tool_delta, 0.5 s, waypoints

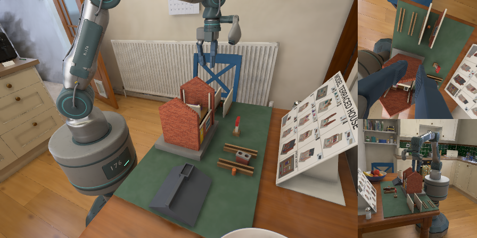R 112 288 801, -5 100 -9, 90 0 -44, 24. Base. Camera 1341, -5 57 82, 100 9 0

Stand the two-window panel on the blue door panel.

R589498582500508500500
